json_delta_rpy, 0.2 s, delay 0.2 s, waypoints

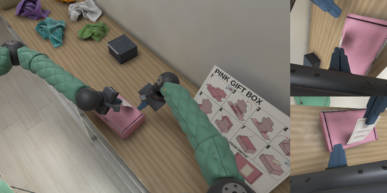R 736 -132 152, -32 41 -85, 8 91 41, 0. L 687 -45 175, 64 -5 -76, -76 6 -65, 0. Base. Camera 310 -502 1037, 45 36 -82, 63 -78 0

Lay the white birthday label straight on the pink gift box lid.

{"right": {"position": {"x": 0.0, "y": 0.3, "z": 0.1}, "rotation": {"roll": -0.2, "pitch": 0.5, "yaw": -0.3}}, "left": {"position": {"x": -3.5, "y": -2.6, "z": -0.1}, "rotation": {"roll": 0.0, "pitch": 0.1, "yaw": 0.0}}, "base": {"forward": 0.0, "left": -0.1, "turn_left": 0.0}}
